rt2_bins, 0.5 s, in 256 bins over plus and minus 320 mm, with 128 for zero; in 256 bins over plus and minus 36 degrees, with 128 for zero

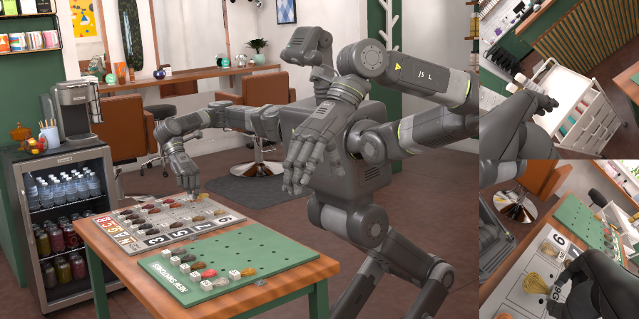R 325 -320 907, 0 1 -100, 0 100 1, 9, tips 15 30 124, 16 63 125, 7 45 63, -10 43 56, -22 42 51. L 439 432 1149, 0 0 -100, -100 0 0, 96, tips 15 12 123, 21 -106 124, 4 -106 125, -13 -107 122, -28 -104 102. Base. Camera 1007 1127 1430, -50 -83 -26, -84 53 -8

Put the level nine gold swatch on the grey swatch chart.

0 128 128 127 127 128 128 255 128 128 128 128 128 128 128 128 128 128 128 128 128 128 128 128 128 128 128 128 128 0 128 128 128 128 128 128 128 128 128 128 128 128 128 128 128 128 128 128
